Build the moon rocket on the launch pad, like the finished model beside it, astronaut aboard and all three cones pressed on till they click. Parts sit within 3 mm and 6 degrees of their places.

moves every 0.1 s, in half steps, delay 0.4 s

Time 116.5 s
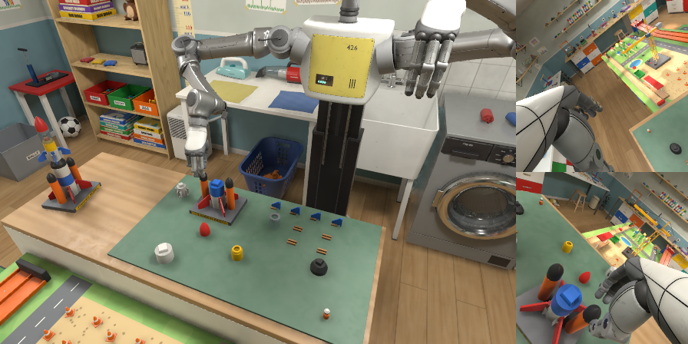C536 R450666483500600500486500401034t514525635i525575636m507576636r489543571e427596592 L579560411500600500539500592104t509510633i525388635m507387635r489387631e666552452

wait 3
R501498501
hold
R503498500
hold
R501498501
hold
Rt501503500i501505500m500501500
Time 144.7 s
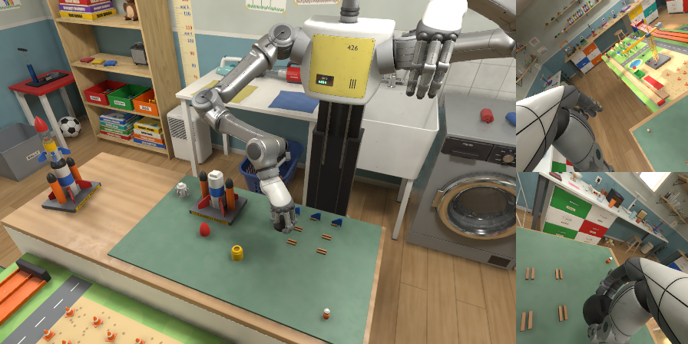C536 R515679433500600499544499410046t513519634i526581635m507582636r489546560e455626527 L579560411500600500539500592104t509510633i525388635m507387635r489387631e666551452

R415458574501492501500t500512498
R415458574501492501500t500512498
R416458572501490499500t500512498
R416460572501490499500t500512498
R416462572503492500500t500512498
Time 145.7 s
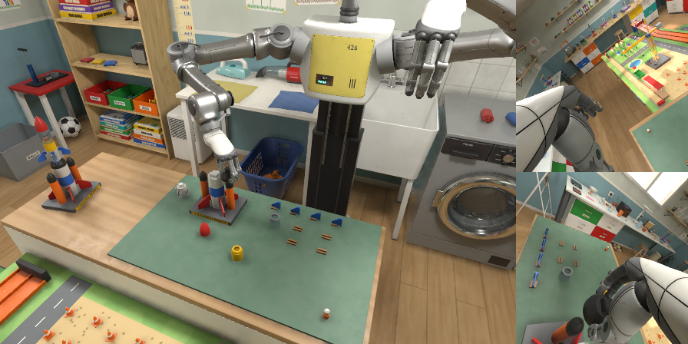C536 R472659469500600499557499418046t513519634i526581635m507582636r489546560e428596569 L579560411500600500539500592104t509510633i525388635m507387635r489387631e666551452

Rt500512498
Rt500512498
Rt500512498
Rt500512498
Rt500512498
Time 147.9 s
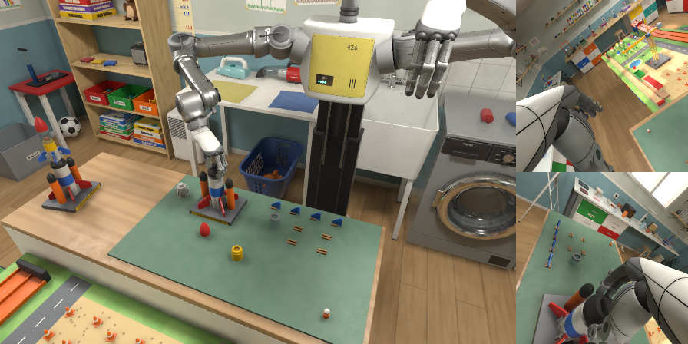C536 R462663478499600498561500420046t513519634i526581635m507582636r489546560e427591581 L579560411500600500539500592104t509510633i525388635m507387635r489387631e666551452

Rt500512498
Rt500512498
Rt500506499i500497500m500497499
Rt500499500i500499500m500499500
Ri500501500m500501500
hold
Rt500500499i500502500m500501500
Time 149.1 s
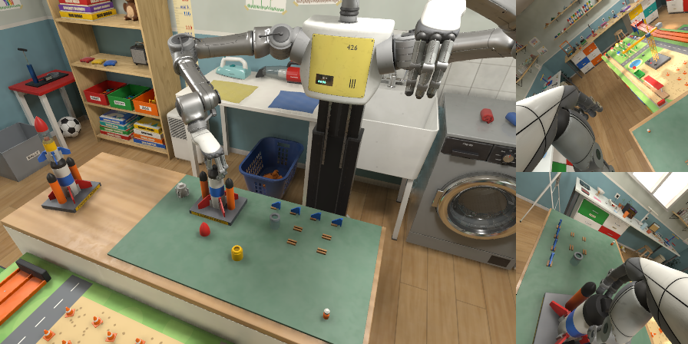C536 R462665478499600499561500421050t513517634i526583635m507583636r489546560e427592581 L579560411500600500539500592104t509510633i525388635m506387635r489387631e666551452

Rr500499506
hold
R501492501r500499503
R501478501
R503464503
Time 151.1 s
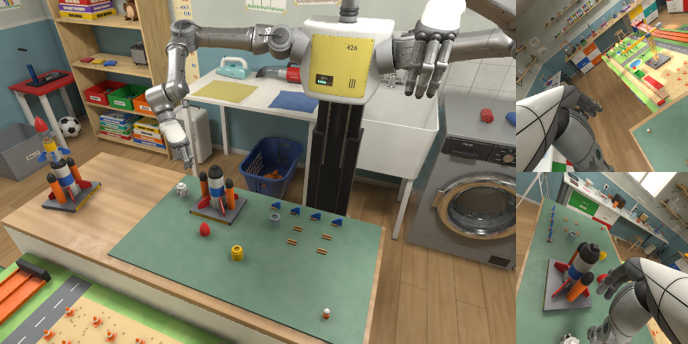C536 R431666494500600499552500415051t513517634i526584635m507585635r489543571e427582595 L579560411500600500539500592104t509510633i525388635m507387635r489387631e666552452

R499538501
R504516501
hold
hold
R501496501
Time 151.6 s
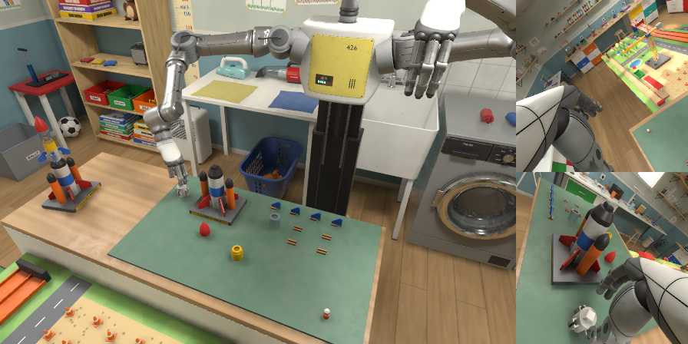C536 R424686497500600500548500412051t513517634i526584635m507585635r489543571e427592593 L578560411500600500539500592104t509510633i525388635m507387635r489387631e666552452

hold
hold
R501496499
hold
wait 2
R503508503
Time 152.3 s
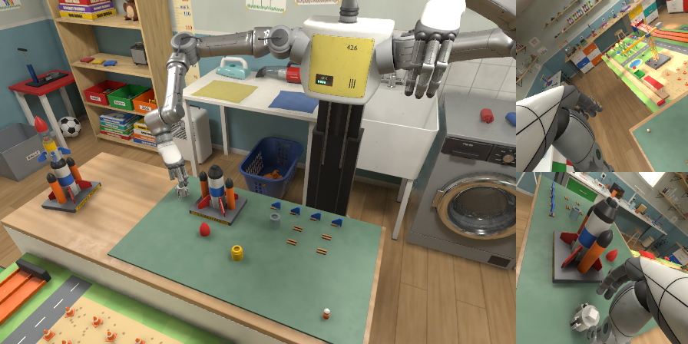C536 R424688497500600500548500412051t513517634i526584635m507585635r489543571e427594592 L579560411500600500539500592104t509510633i525388635m506387635r489387631e666552452

R503520503499498499500
R503534503
R504542501500500500500
R504540501
R504530501t500502500i500498500m500499500
R501520501t501505500i500495500m500496500
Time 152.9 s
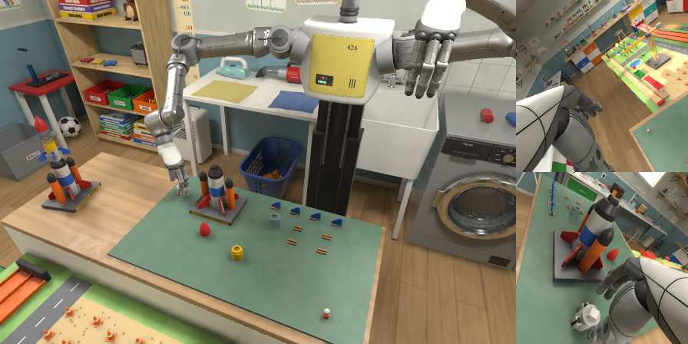C536 R424690497500600500549500413051t513517634i526584635m507585635r489543571e427595592 L579560411500600500539500592104t509510633i525388635m506387635r489387631e666552452

R501514501m500496500
Rt501504500i500495500m500496500
Rt501503500i500495500m500496500
R503498503t500503500i500495500m500496500
Rt501503500i500495500m500496500
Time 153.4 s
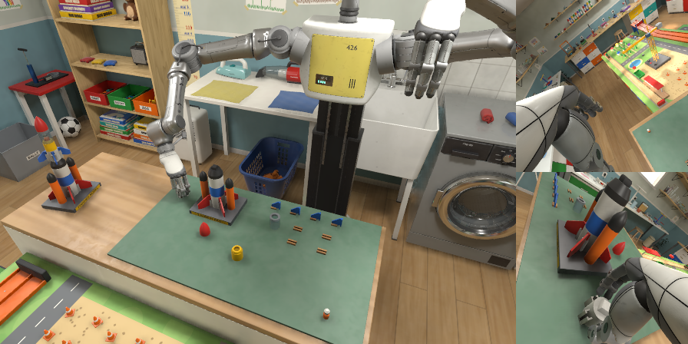C536 R424699497500600500549500413048t513519634i526582635m507583635r489543571e428602590 L579560411500600500539500592104t509510633i525388635m507387635r489387631e666552452

Rt500499500i500499500m500501500
Rt500505500i500499500m500499500r500500499
Rt501510498i499497499m499497499r500500497
Rt501513498i499495499m499494499
Rt501511497m500494498r500500497
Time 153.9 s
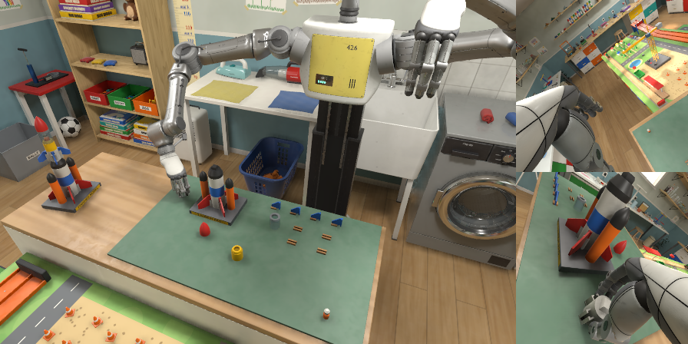C536 R424700497500600500549500413037t514523634i526575636m507578635r489543571e428602590 L579560411500600500539500592104t509510633i525388635m507387635r489387631e666552452

Rt500512498i500493499m500492498r500500497
R503494500t500512498r500500497
R503484500t500512498r500500497
R501468501500502500500t500513497r500501497
R503442503500510500500t500513497r500501497e495456509
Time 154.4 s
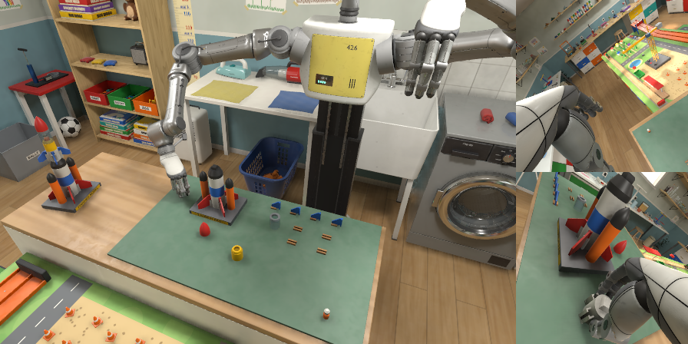C536 R424700497500600500549500413035t514525634i525574635m507578635r489544568e428602590 L579560411500600500539500592104t509510633i525388635m507387635r489387631e666552452

R503420503500520500500t500513497r500501497
R507404498499528501500t500512497
R511400497500534500500t500512497r500501498
R521400492500538500500t500512497
R532404486499538499500t500513498i500495499r500502499
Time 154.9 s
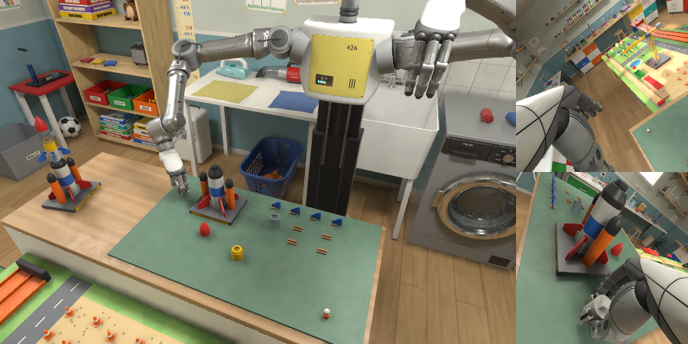C536 R424694497500600500546500411034t514525634i525573635m507577635r489544563e428598591 L578560411500600500539500592104t509510633i525388635m507387635r489387631e666552452

R546410477499538499500t500513498
R556420473499540499500t500513498
R567430467499540499500t500513497
R574438465499538499500t500513497
R581446461499538499500t500513497
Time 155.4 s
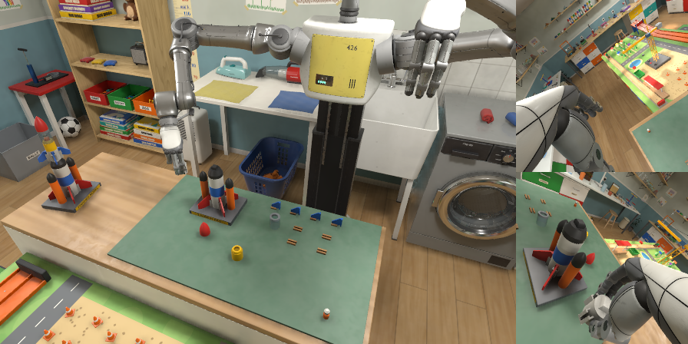C536 R428670496500600500519500402034t514525634i525573636m507577635r489546560e428580599 L579560411500600500539500592104t509510633i525388635m507387635r489387631e666552452

R582454459500538500500t500512497
R585464456500538500500t500512497
R582474459500536500500t500512497
R564496470500524500500t500512497
R540514483500510500500t500512497
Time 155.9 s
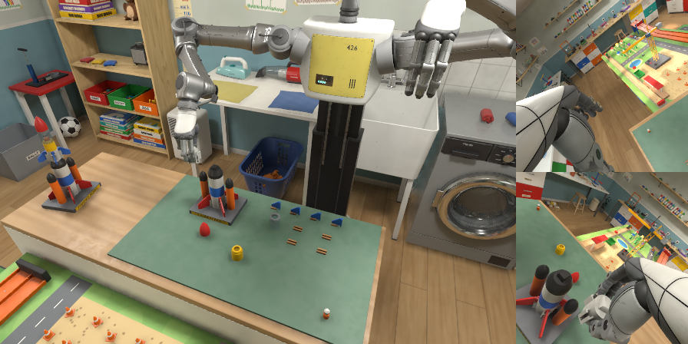C536 R444652487500600500485500401034t514525634i526573636m507578635r489547560e428582597 L579560411500600500539500592104t509510633i525388635m507387635r489387631e666552452

R518516495t499512498
Rt499512498
R502500504t499512498
Rt499513497
Rt499513497
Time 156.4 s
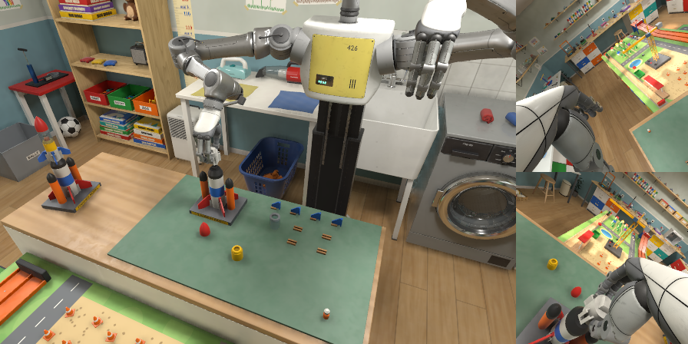C536 R461649478500600500461500408034t514525633i526573636m507577635r489547560e427595580 L579560411500600500539500592104t509510633i525388635m507387635r489387631e666552452

R503498500t499513497
R503498500t499512497
Rt499512497
Rt499512498
Rt499512498
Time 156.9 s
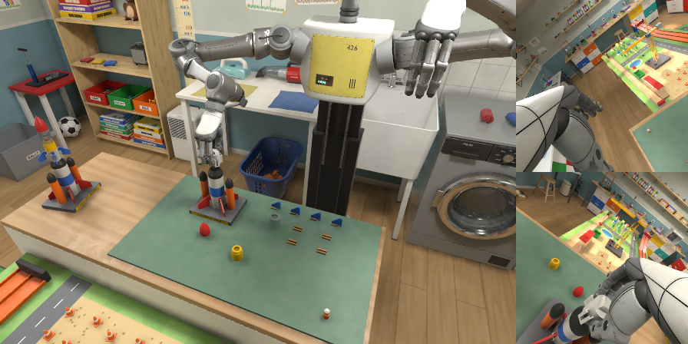C536 R462650478500600500461500408034t514525634i526573636m507577635r489547560e427596580 L579560411500600500539500592104t509510633i525388635m507387635r489387631e666552452

Rt499513498
R501500501t499513497
R501502501500504500500t499513497
R499508501500510500500t499513497e501506490
R496510502499510501500t499512497
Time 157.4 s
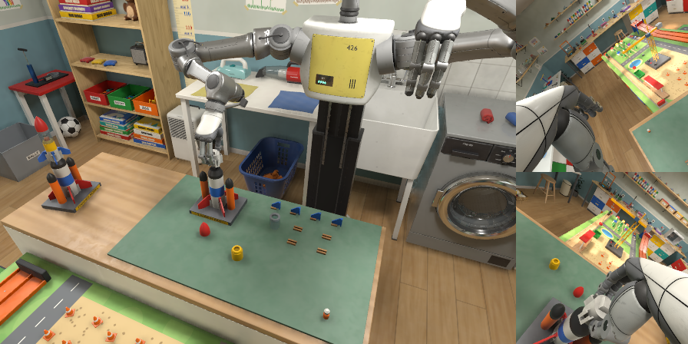C536 R462650478500600500461500408034t514524634i526573636m507577635r489547560e427596579 L579560411500600500539500592104t509510633i525388635m507387635r489387631e666552452

R499510501499506501500t499512497
R500510503t499512497
R500508503t499512498
R500508503t499512498
R501510501t499512498
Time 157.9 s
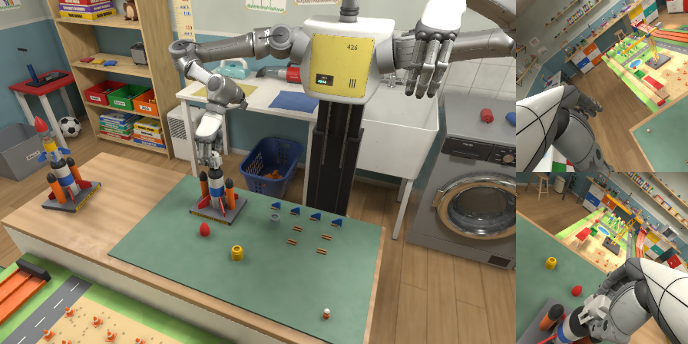C536 R461652477500600499456499410034t514524634i526573636m507577635r489547560e427597579 L579560411500600500539500592104t509510633i525388635m507387635r489387631e666551452

R501508501t499513497
Rt499513497
Rt499513497
Rt499512497
Rt499512497
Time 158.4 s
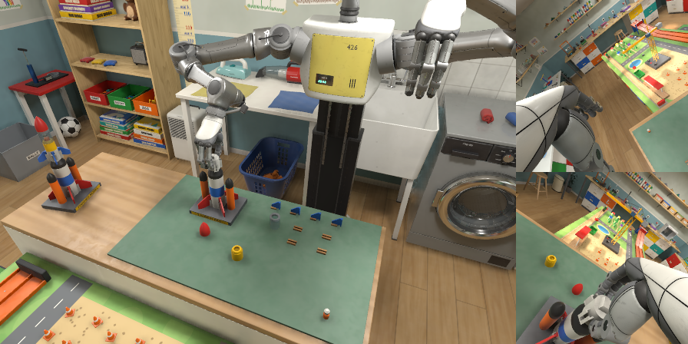C536 R461655478500600499456499410034t514524634i526573636m507577635r489547560e427599579 L579560411500600500539500592104t509510633i525388635m507387635r489387631e666551452

Rt499512497
Rt498512498
Rt498512498
Rt498512498
Rt498513497
Rt498513497
Rt498513497
Rt499509499i500497499m500495499
Rt500503500i500499500m500498500
Rt500499500i500501500m500501500
R500500503
Rt500499500i500501500m500501500
Ri500501500m500501500
Rt500497500i500503500m500503500
Rt499495500i500507500m500505500r500499503
Rt499496500i500508500r500497506
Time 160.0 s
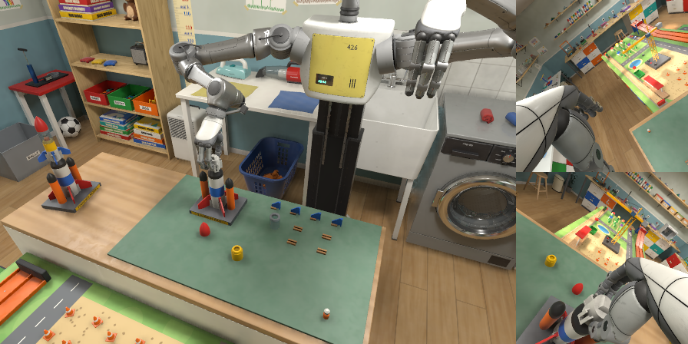C536 R461655478500600499456499410037t514523634i526574636m507579635r489547560e427599579 L579560411500600500539500592104t509510633i525388635m507387635r489387631e666551452

Rt500498500m499501500r500497507
Rr500498507
hold
R503496503r500500503
R503484503
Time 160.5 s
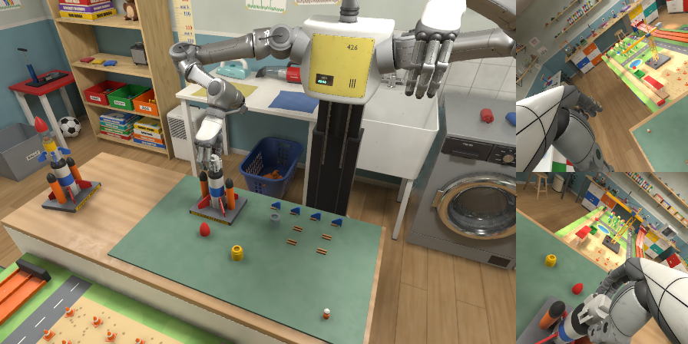C536 R461655478500600499456499410048t513518634i526582636m507584635r489545565e427599579 L579560411500600500539500592104t509510633i525388635m507387635r489387631e666551452

R501468501r500500501
R501456501
R503452503
R503466503
hold
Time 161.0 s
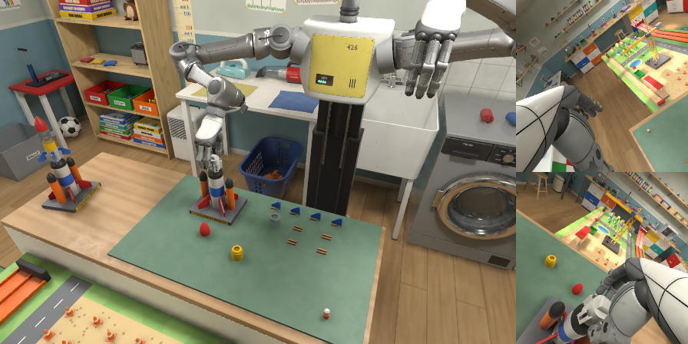C536 R461653478500600499456499410049t513518634i526583636m506583635r489544571e427599579 L579560411500600500539500592104t509510633i525388635m507387635r489387631e666551452

hold
hold
R501498501i500502500
Rt499494501i498509501m499489494
Rt497483501i495519501m499473478
Rt496476499i494524499m500467457
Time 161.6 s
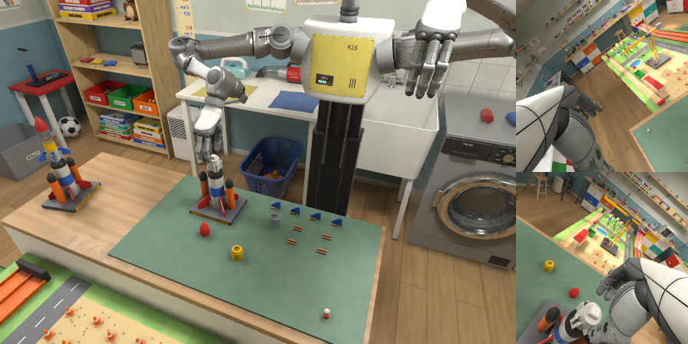C536 R461646478500600499456499410049t513518634i526583636m506583635r489543571e427594579 L579560411500600500539500592104t509510633i525388635m507387635r489387631e666551452

Rt497479498i493519497m501480459
Rm501492474
Rm501499488
Rm500499493
Rm500500496
hold
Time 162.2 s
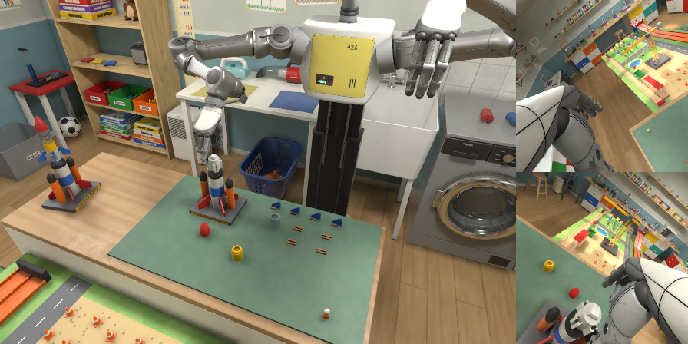C536 R461646478500600499456499410068t509495634i519609635m506548594r489543571e427594579 L579560411500600500539500592104t509510633i525388635m506387635r489387631e666551452

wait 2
R508492497t501502501i500496501
R515488492t501506501i500491502
R528498485499500499500t502509500i500488501
R540516480t502509500i500488500
R547530481500498497500i500490500
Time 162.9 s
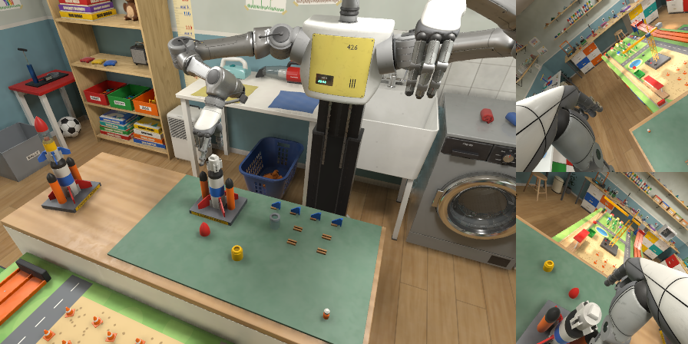C536 R461646478500600499456499410074t509490633i516612634m507547580r489543571e427594579 L579560411500600500539500592104t509510633i525388635m507387635r489387631e666551452

R549534483i500490500
R549538486499498499500t501502499i500490500e513542460
R549538488497498497500t501506500i500489500
R551538490t502509500i500489500
R554540493t502510500i500489500
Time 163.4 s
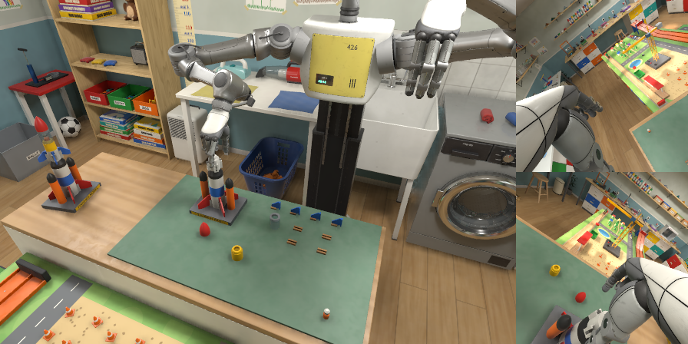C536 R469648474501600499456500410054t510502635i517596635m507547580r489543571e428599571 L579560411500600500539500592104t509510633i525388635m507387635r489387631e666551452

R555542494500498497500t502510500i500489500
R554540495t502510500i500489500
R554540498500498497500t502509500i500495500
R555540500497498497500t501509500i500495500
R555540502t502509500e525542474
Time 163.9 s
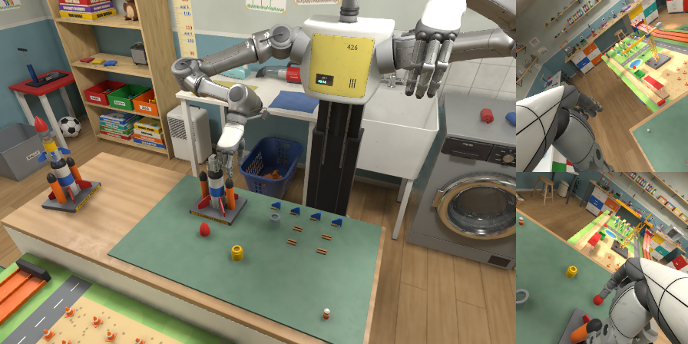C536 R481659470503600498457499410036t512510634i517579636m507547580r489543571e432611562 L579560411500600500539500592104t509510633i525388635m507387635r489387631e666551452

R555538505t502510500
R555540508500498497500t501504500i500498499
R556542511t500503499i501494498m500500499r500500499
R553546517500498497500t500500501i499500500m500499500r500500501
R550546522t500503501i499502501m500500501
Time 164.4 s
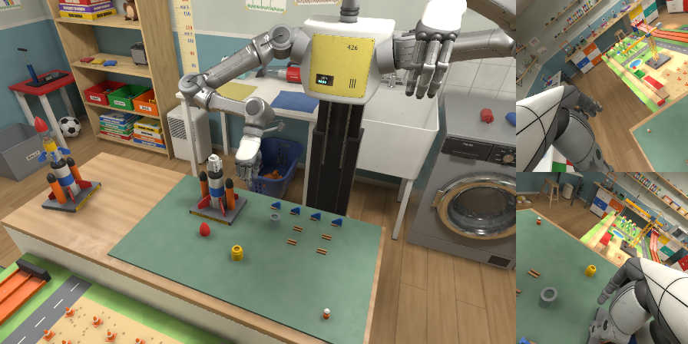C536 R495669469505600497459499409016t514525634i517568636m507547580r489543571e438623556 L579560411500600500539500592104t509510633i525388635m506387635r489387631e666551452

R546550527497500497500t500504501m500500501r500500501
R539550528497498497500t500505499i500497499m500500499r500500499e522540512
R528546520t500502500i500500499m500500499e516528509
R516538509t500501500i500501500e513518504
R507524504m500500501
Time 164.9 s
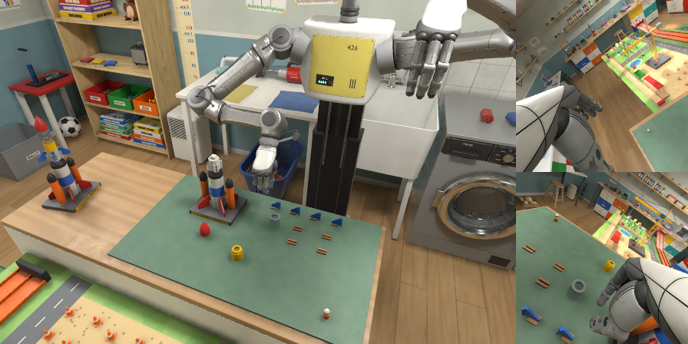C536 R509681472507600497460500408010t515531635i517566635m507547580r489543572e446635552 L579560411500600500539500592104t509510633i525388635m506387635r489387631e666551452

Rr500500501
hold
hold
hold
hold
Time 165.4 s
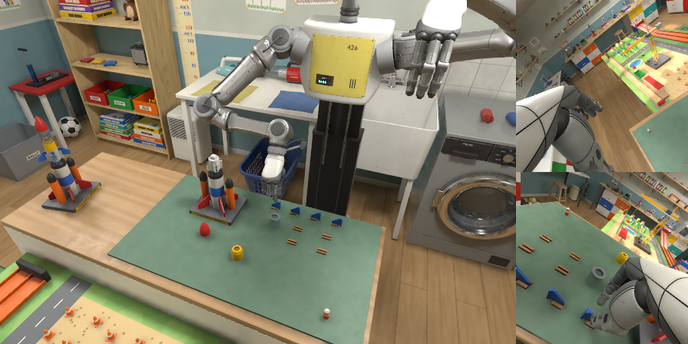C536 R516691476508600496461500408006t516535635i517567635m507547580r489543571e450642554 L579560411500600500539500592104t509510633i525388635m507387635r489387631e666551452

R499498501
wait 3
R500510503501500499500
R499524504
R499530504
R500528503t501503500i500499500
R500522503t501506500i500495500
R500514503t501506500
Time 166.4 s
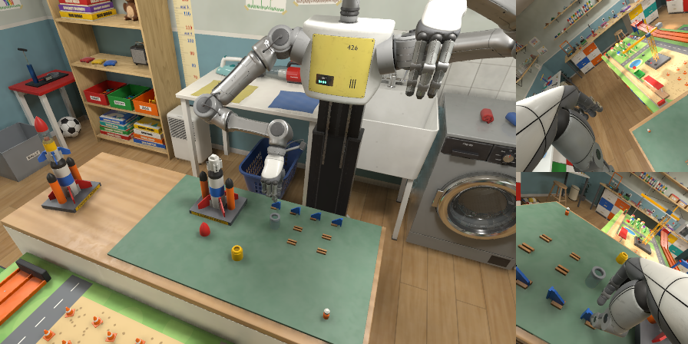C536 R515692476508600497461500408006t516535635i517567635m507547581r489543572e450642555 L579560411500600500539500592104t509510633i525388635m506387635r489387631e666551452

R501508501t501506500i501495500
R501502501t501505500i501495500
Rt501505500i501495500
Rt500502499i500498499
Rt501506498i501495498m500500499r500500499
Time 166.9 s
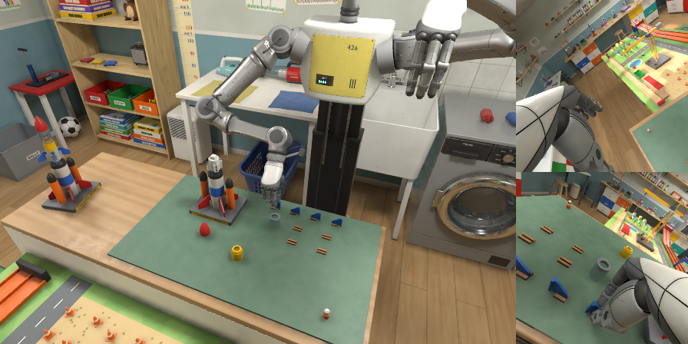C536 R515699476508600497461501408000t517540635i517563636m507547581r489543572e451645557 L579560411500600500539500592104t509510633i525388635m507387635r489387631e666551452

Rt501510496i501491496m500500496r500500497
Rt501512496i502489496
Rt501511496m500500496r500500497
Rt501511496i502489496m500500497r500500497
Rt501511496m500500497r500500497
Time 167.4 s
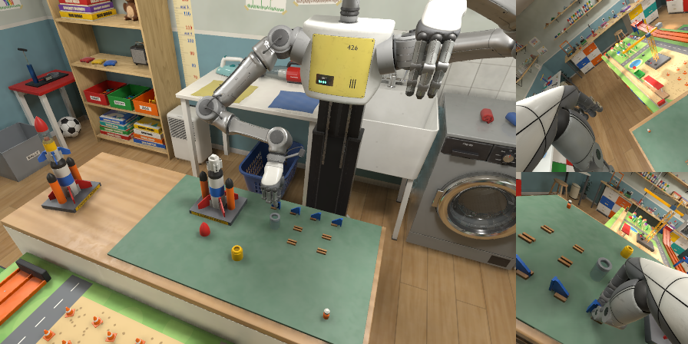C536 R515699476508600497461500408000t517543635i518560636m507547580r489543572e451645557 L579560411500600500539500592104t509510633i525388635m506387635r489387631e666551452

R500496503t501511496m500500497r500500497
R500486503t501511496m500500497r500501497
R500468500t501511496m500500497r500501497
R495442487500494500500t501511496m500500497r500501497e482466475
R488420475500488500500t501511496m500500497e471442467
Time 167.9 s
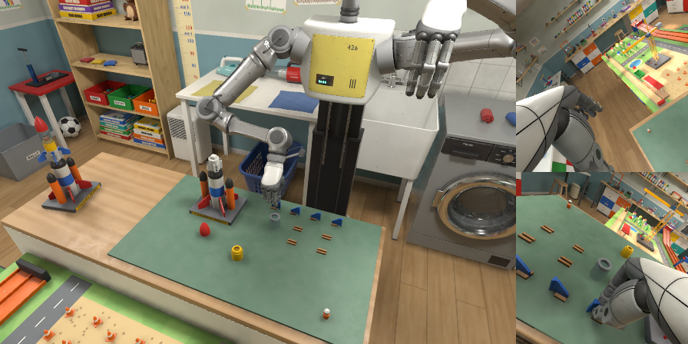C536 R515699476508600497461500408000t518544634i518560635m507547575r489543566e451645557 L579560411500600500539500592104t509510633i525388635m507387635r489387631e666551452

R473404461500482500500t501511496m500501497r500501498e459420467
R459396459500476500500t501511496e453406478
R442396468500474500500t501511496r500502499e445396498
R429402483500474500500t501511496e443392523
R419412504500474500500t501511496e444390549
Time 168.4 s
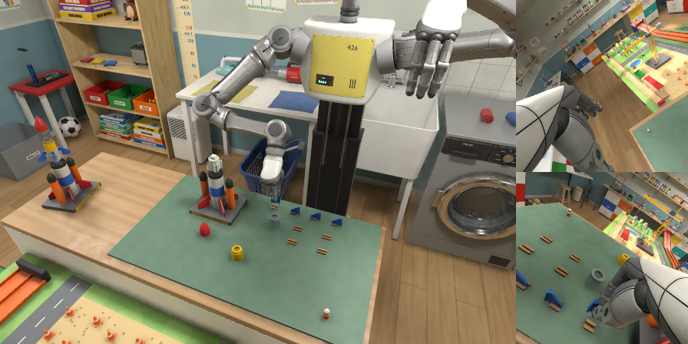C536 R514689473509600497465500406000t518544634i518559635m507547570r489545562e448639553 L579560411500600500539500592104t509510633i525388635m506387635r489387631e666552452

R414418518500474500500t501510496
R418426532500476500500t501510496
R422428537500476500500t501511496
R425432531500476500500t501511496
R423430521501474499500t501511496
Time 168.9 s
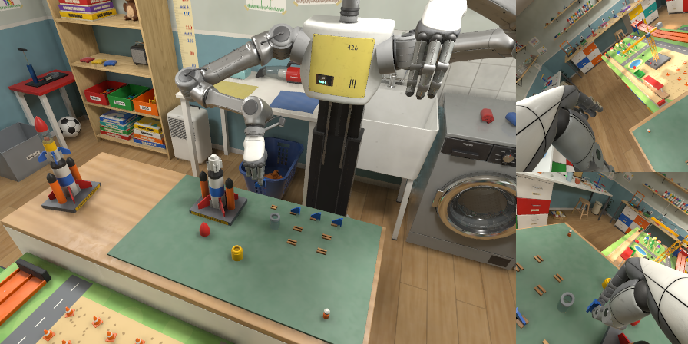C536 R499664467508600499486501401000t518544634i518559635m507548568r489547560e434613556 L579560411500600500539500592104t509510633i525388635m507387635r489387631e666551452

R417432510501474499500t501511496
R411432502500474500500t501511497
R408438499500476500500t501511497
R407452500500476500500t501511496
R425498504500476500500t501511496
